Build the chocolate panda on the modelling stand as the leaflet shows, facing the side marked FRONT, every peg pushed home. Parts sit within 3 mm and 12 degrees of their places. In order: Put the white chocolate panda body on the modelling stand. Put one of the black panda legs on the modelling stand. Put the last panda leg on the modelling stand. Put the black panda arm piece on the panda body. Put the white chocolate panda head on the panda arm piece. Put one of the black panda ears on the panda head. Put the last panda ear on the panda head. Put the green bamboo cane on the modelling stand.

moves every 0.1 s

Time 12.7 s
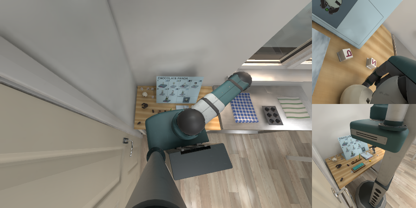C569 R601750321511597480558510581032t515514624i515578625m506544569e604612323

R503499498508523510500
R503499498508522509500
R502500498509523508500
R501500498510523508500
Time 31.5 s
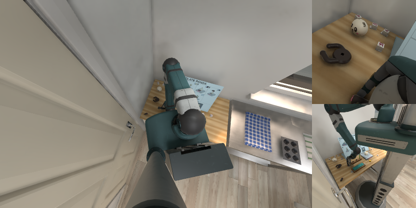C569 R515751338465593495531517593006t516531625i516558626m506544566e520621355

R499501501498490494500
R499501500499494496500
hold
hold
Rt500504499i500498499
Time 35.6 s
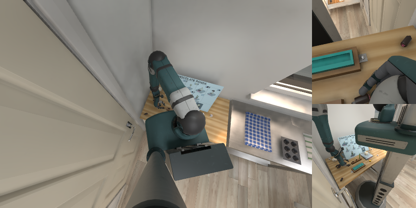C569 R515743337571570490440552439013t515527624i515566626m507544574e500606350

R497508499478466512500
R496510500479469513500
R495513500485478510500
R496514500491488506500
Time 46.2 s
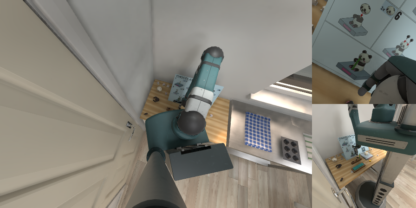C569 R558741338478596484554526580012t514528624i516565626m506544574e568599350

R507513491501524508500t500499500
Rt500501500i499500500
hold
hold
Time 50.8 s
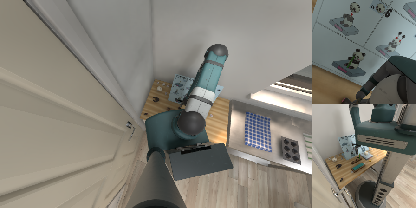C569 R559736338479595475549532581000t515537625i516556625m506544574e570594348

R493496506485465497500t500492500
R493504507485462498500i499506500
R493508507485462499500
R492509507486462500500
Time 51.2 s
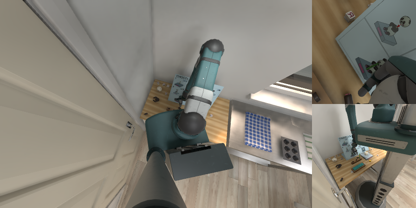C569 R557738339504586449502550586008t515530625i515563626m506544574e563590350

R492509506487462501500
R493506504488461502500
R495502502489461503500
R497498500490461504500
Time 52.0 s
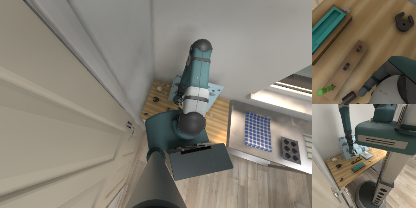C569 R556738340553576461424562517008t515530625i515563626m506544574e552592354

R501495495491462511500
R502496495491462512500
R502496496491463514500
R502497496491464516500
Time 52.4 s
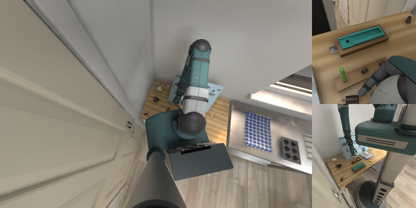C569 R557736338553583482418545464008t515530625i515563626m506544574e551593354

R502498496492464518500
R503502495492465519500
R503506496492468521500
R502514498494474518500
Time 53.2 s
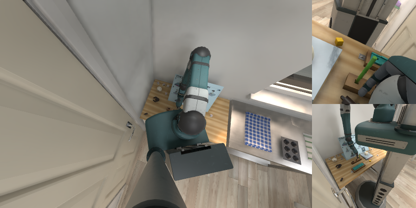C569 R558743337523597495447508415008t515530625i515563626m506544574e555603355

hold
hold
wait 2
R499500500
hold
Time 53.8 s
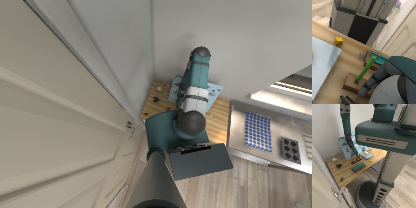C569 R558743337524597495447509416008t515530625i515563626m506544574e555603355

hold
hold
R500506499t500499500i500501500
R501513499
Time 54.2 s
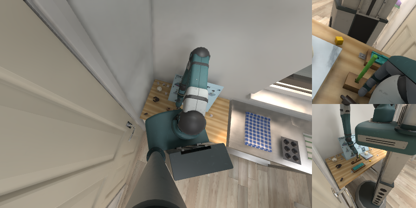C569 R558745337524597495447509416009t515530625i515564625m506544574e555604355

R501515499500499501500
R501513500
R500510499
R500508500
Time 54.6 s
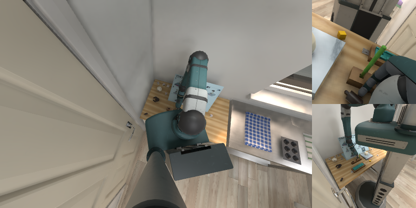C569 R558750336523597495448508415009t515530625i515564626m506544574e556610355

R500506499
R500505500
R500504500
R500502500500500500500i499502500
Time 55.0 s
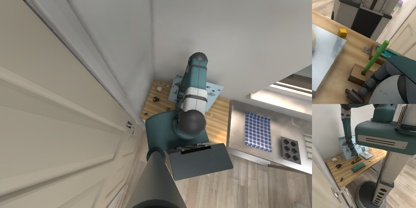C569 R558752337523597495448508415009t515530625i516562625m506544574e556612355

Ri499503500
R500501500
hold
Ri499503501
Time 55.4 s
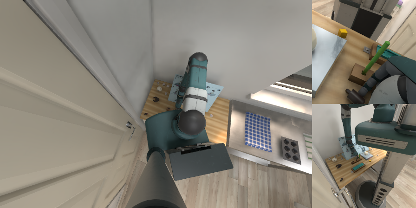C569 R558752336522597495448508415009t515530625i515563625m506544574e556612355

hold
Ri499504501
Rt500506500i500498501
Ri500497501
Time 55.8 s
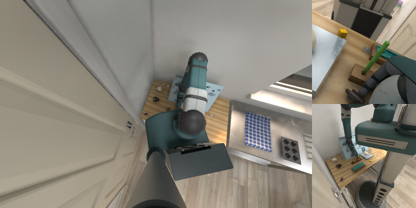C569 R558752336523597495448508415007t515531625i515562625m506544574e556612355

Ri501496501
Rt500503499i500498499
Rt500507497i501494497m500500498
Rt500508497i501493497m500500497
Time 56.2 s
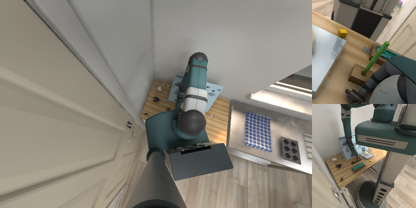C569 R558752336522597495448508415005t515533624i515561625m506544573e556612355

Rt501509498i502492498
R499498500t501508498i501492498m500500497
R499496500m500500497
R500493501t501507498m500500497
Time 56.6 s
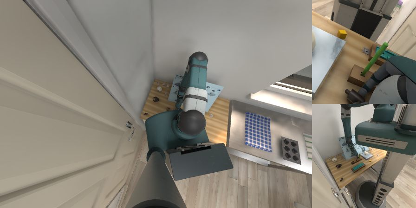C569 R558751336523597495448508415004t515533624i515561625m506544570e556611355

R500490501t501504499i501495499m500500497
R500486500i501496499m500500497
R500483500m500500498
R500481500
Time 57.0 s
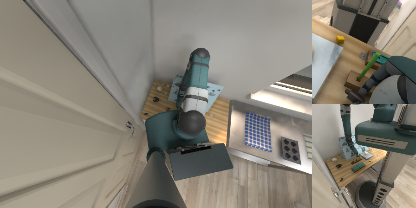C569 R558744337523597495448508415005t515533624i516562626m507544567e556605355

R500483500
Rm500499501
R500498499
R500500500
hold
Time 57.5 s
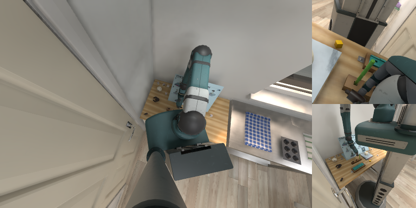C569 R558741336523597495448508415005t515533624i516562626m507544567e556601354

R502492501501503498500
R508477503504510494500
R515473505507519489500
R522484506509528485500
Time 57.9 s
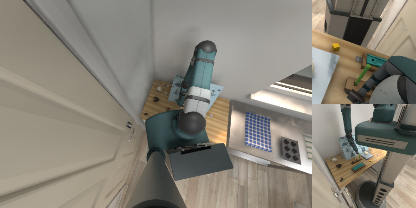C569 R562734338531595497437518425005t515533624i516562626m507543568e558592352

R527497507511535483500t501505499i500494499
R529504506512537483500i500494498
R531506502514537485500t502506499i501493498m500501499
R532507496515537486500t501508498i501492497m500501498
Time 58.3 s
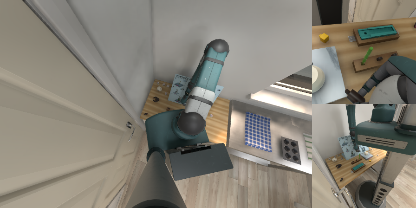C569 R575734339550586491416546472005t515533625i515561625m507544567e569588347

R534507491515537487500m500500497
R536507486516537488500m500500497
R538507482517536488500
R539507478518536488500m500501498
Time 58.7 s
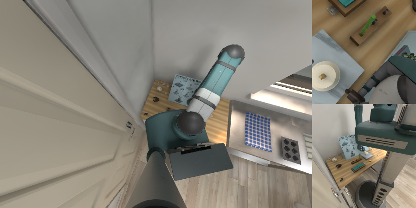C569 R589736335557580481424560524005t516533625i515561625m507544564e584589339

R539506474518537488500
R538505472518536488500
R537505471519536488500
R535503469519535488500
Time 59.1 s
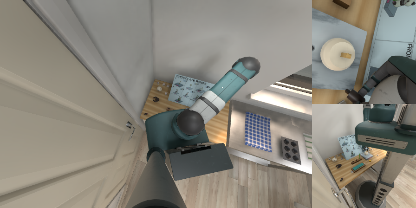C569 R607739322556577469469555578005t516533625i515561625m507545563e599594326

R530501467520535488500
R526499465521535488500
R522501464521534488500
R518507463521532489500
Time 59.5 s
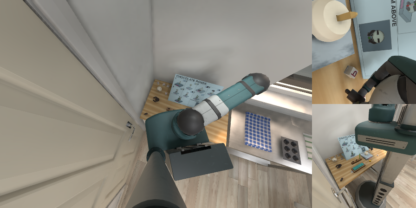C569 R619739308551578464522528593005t516533625i515561625m507545563e611603311

R514514469517526490500
R508520480511516493500
R503520490505507497500
R501511496t501507498i501494498
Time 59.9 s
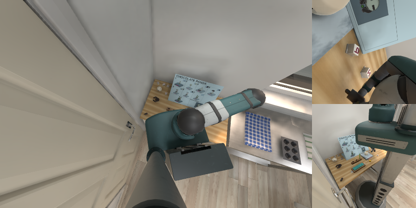C569 R622745299549580466548508587005t516533625i515561625m507545563e615617301

R500503499500500499500t501505499i501496499m500500501
Rt501504499m500499503
Rm500499504
R500503500499499501500
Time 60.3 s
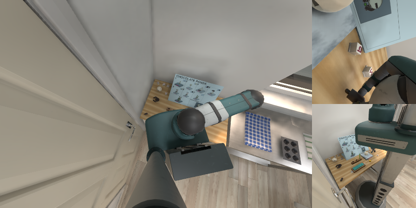C569 R623747299549580466549507587005t516533625i516562625m507544565e615618301

R500509500498498501500
R501512500497498501500
R501510500
R500507500
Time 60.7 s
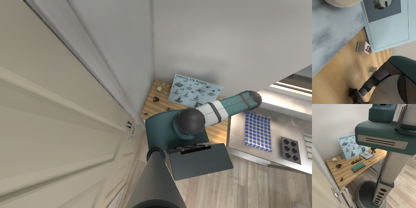C569 R623751298549579464547510588005t516533625i516561625m507544567e615621301

R499505500
R499503500
hold
Rt500506498
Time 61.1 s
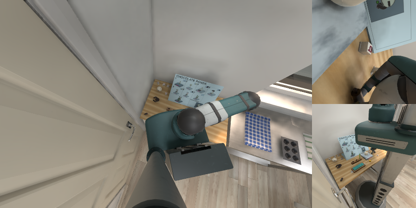C569 R623752299549579464547510588005t516533625i515561625m507544567e615622301

Rt500507498i501494499
Rm500500499
Rt500504499i500496499
Rt501500500i500500499m500500501
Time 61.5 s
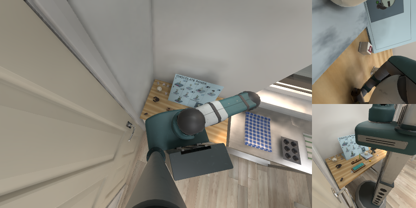C569 R623752299549579465547510588004t516533624i515561625m507544566e615622301

Rt500498500i500502500m500500501
Rt500496500i500504500
hold
R500502500500500501500
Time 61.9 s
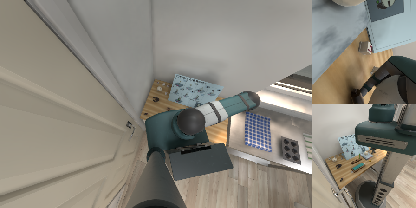C569 R623752298549579464547510588009t516529625i515562624m507544567e615622301

Ri500504501
Ri500505501
Ri500506501
hold
Ri500507501
Ri500507502
Ri500508502
hold
Ri500508502
R500500501t500488500i500521501m500500502
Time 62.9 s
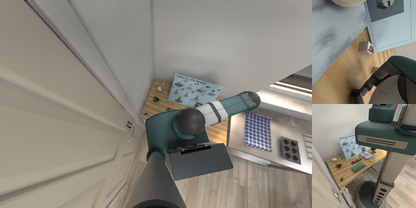C569 R623752298549580464547510588011t516528625i515564625m507544567e615622301

R500497501i501524501m500500505
R500490500503504501500i501524500m499500505
R500479498511513503500m499500505
R499477495519522504500i499495500
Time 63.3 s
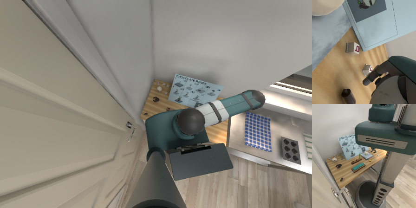C569 R622746298542585468558502582035t516517625i516590625m506544573e616617300

R497487494525528505500i499489500
R497496493528530505500i499488500
R497500493528531505500
R496501492529531505500t499500500
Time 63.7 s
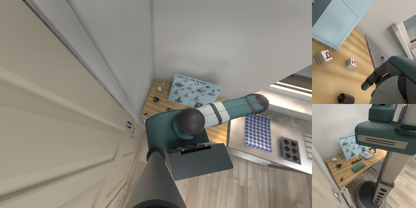C569 R620744296525596491588481544029t516516625i515577625m506544574e617616294

R495501492530531504500
R495501492530530503500
R495502492530529502500
R494503492531529502500
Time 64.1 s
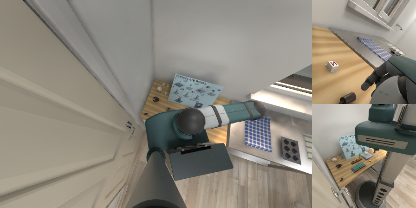C569 R618745294524594525597478491029t515517625i515577625m506544574e618623288

R494503492532529502500
R494503492533528502500
R493504492533527501500
R494504493527522501500
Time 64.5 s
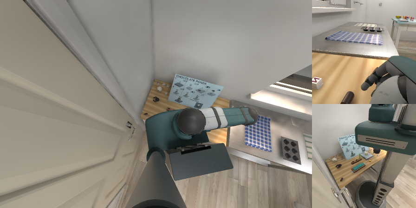C569 R615746292538575554584496447029t515517625i515577625m506544574e617633284

R497502496514511500500
R500500499504503500500
hold
hold
